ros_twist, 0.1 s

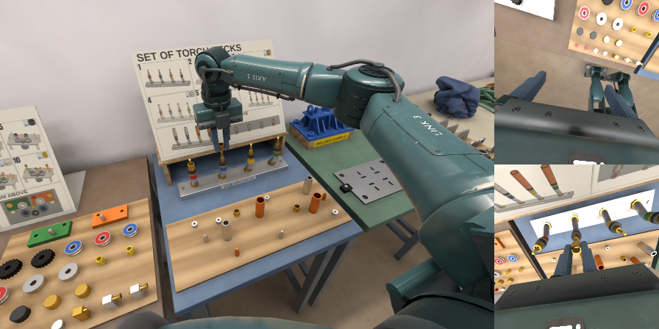R 578 -167 968, 0 0 -100, -2 -100 0, 18. L 314 364 1067, 0 0 -100, 0 -100 0, 110. Base. Head -24 41. Camera 106 -34 1318, 69 -31 -65, -41 -91 0

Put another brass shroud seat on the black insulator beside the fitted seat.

right_twist: {linear: {x: 0.001, y: 0.006, z: -0.081}, angular: {x: 0.00, y: 0.00, z: 0.00}}
right_gripper: {position: 0.010}
left_twist: {linear: {x: 0.000, y: 0.000, z: 0.000}, angular: {x: 0.00, y: 0.00, z: 0.00}}
left_gripper: {position: 0.110}
cmd_vel: {linear: {x: 0.000, y: 0.000}, angular: {z: 0.00}}
head: {pan: 0.00, tilt: 0.00}
